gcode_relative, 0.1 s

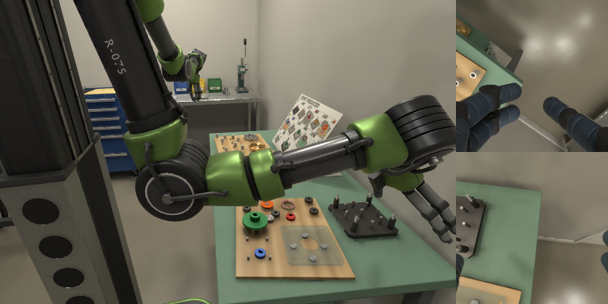R 597 -256 204, 53 -3 -85, 8 -99 9, 126, tips 0 -75 146, 12 74 147, -12 74 147. L 252 860 231, 0 0 -100, -47 88 0, 20, tips 0 19 145, 12 -18 146, -12 -18 146. Base. Camera 175 -574 515, 17 90 -41, 98 -19 -3

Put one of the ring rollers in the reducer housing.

M100 (base) 1.0 -3.9 -0.4
